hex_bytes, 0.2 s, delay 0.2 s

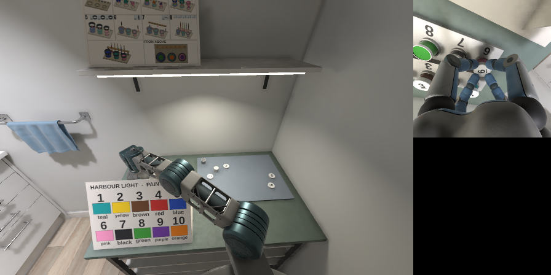R -361 704 515, -9 99 12, -93 -13 34, 26, tips 0 -24 156, 24 0 156, 0 21 154, -21 0 154. Base. Camera 1565, 0 59 81, 100 0 0

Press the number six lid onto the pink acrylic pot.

7FC7F377D800800800CCE8007C780484080080880083B80D7C4800809800800800
